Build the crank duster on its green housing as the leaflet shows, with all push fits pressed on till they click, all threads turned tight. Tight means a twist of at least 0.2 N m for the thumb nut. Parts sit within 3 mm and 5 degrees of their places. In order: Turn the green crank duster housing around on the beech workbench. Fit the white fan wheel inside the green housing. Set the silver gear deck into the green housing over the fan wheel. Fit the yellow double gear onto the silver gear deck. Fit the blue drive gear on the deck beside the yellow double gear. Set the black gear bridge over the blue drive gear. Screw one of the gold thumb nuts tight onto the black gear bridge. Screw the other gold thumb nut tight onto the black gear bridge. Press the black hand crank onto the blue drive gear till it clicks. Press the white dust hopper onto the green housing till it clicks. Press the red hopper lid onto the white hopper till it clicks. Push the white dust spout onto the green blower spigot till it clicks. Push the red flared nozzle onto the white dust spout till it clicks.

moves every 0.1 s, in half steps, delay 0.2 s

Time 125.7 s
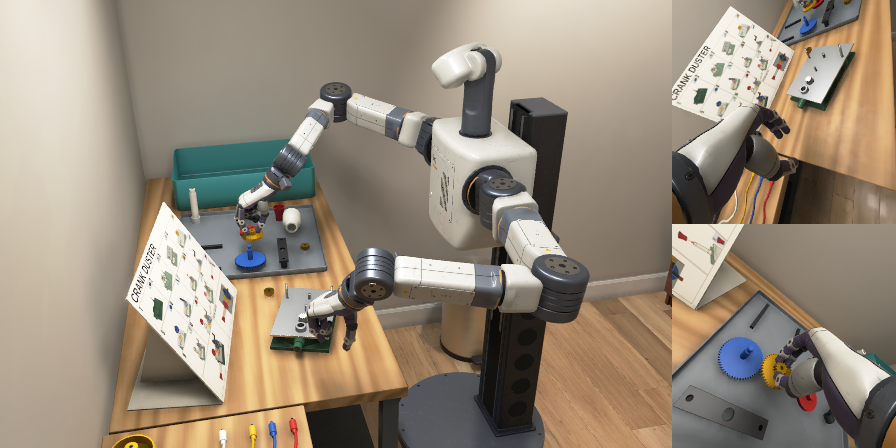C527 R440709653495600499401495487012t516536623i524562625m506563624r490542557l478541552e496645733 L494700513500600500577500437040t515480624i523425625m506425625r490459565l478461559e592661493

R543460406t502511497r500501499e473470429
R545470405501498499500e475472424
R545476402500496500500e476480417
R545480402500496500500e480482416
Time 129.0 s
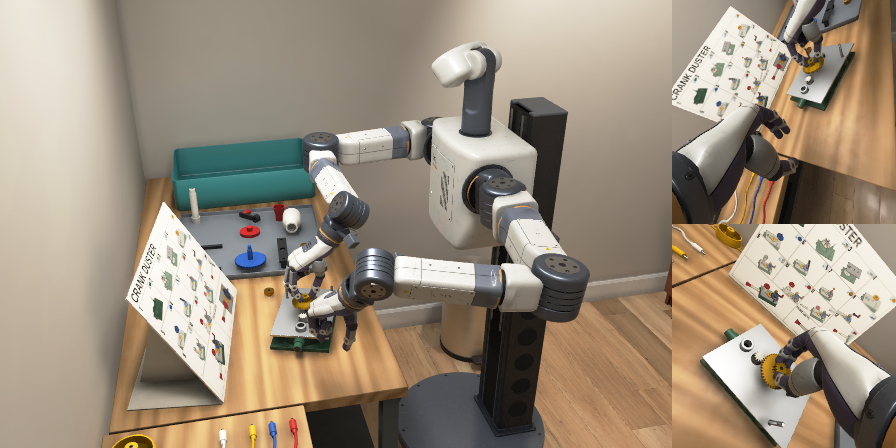C527 R478712571498600496402497478011t516535624i524562625m506562625r490543555l478542551e486660660 L494700513499600500577501437040t515480624i523425625m506425625r490459565l478461559e592661493

R500512500
R500512500
R500512500e500514500
R500512500e500520503
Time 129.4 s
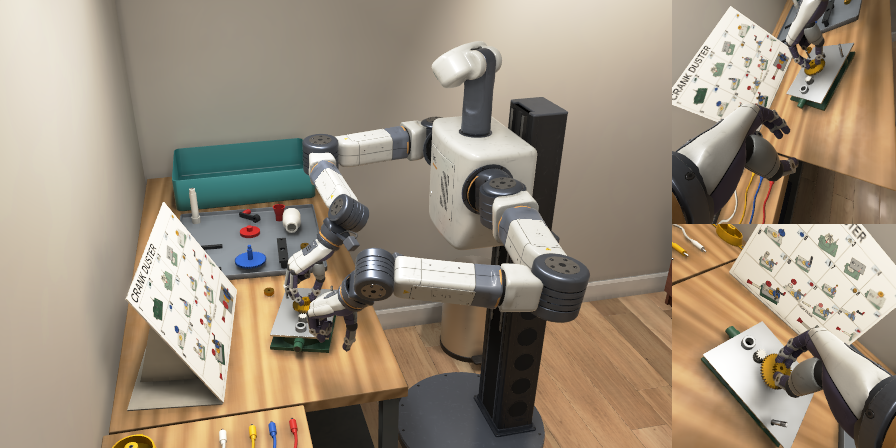C527 R478715571499600495402498478011t516535624i524562625m506562625r490543555l478542551e486662661 L494700513500600500577501437040t515480624i523425625m506425625r490459565l478461559e592661493

R500512500e500522503
R500510500e501518499
R500510500
hold
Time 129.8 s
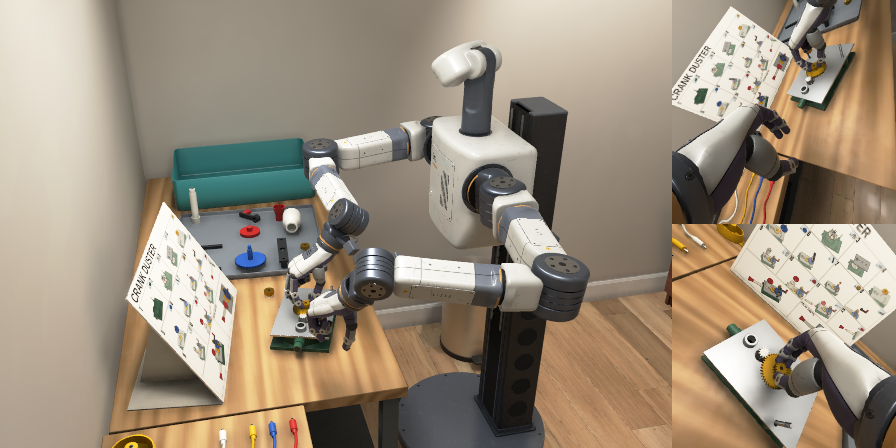C527 R478717571499600495402498478011t516535624i524562625m506562625r490543555l478542551e486666661 L494701513500600500577500437040t515480624i523425625m506425625r490459565l478461559e592661493

hold
R500500500
hold
hold
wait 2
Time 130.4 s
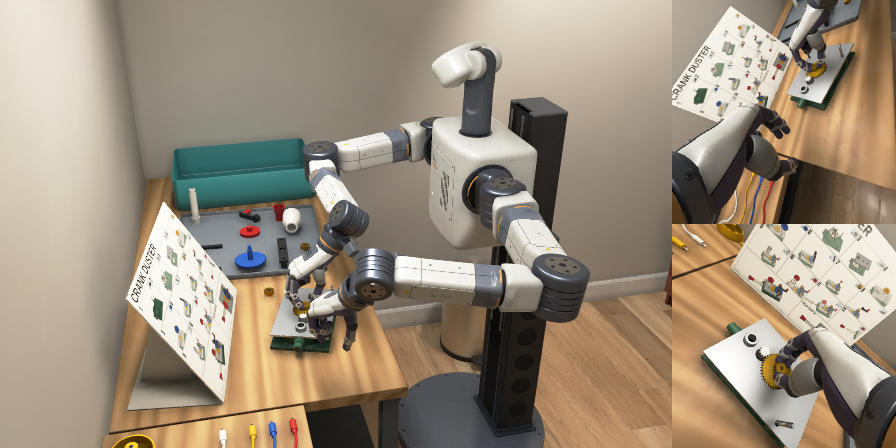C527 R478717571499600495402498478012t516535624i524562625m506562625r490543555l478542551e486666661 L494700513499600500577501437040t515480624i523425625m506425625r490459565l478461559e592661493

hold
Rt501507498i499496499m500497499
Rt500501500i500499500m500499500
Rt500498500i500502500m500502500
Rt500496500i500504500m500504500
Rt500490500i500509500m500510500r500499502l500499501
Rt499489500i500509500r500499504l500499504
Rt499492500i500505500m500505500r500498507l500499503
Rl501499505
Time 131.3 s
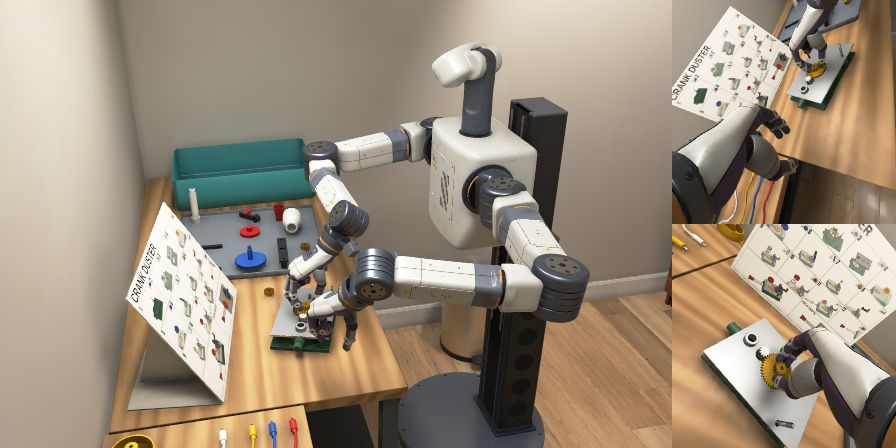C527 R478717571499600495402498478025t516528624i524569625m506569625r490542556l478541551e486666661 L494700513500600500577501437040t515480624i523425625m506425625r490459565l478461559e592661493

R499494501t500500501i500498500m500498500r500499503
R497478506r500500502l500500503
R488462519t500501500m500499500r500500502l500500502
R476452540r500500502
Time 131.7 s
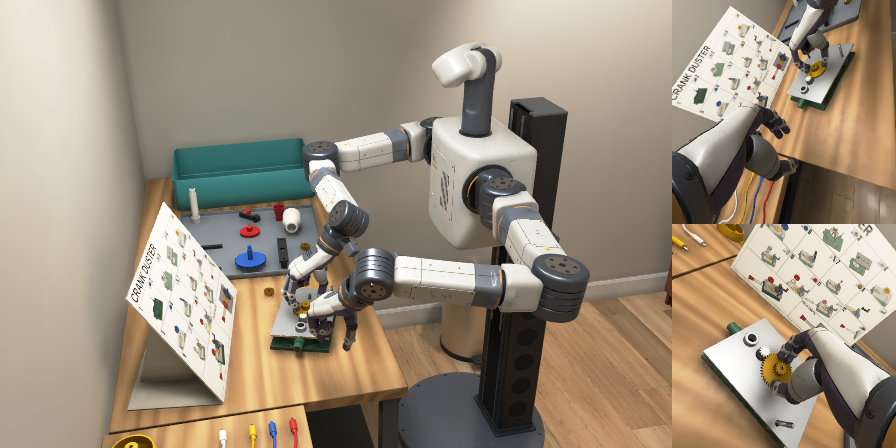C527 R478716571499600495402498478033t515523624i524571625m506571625r490540563l479540557e486665661 L494700513500600500577501437040t515480624i523425625m506425625r490459565l478461559e592661493

R464446559r500500502
R457446572503500500500r500500502l500500501
R453450580e486466580
R451460585
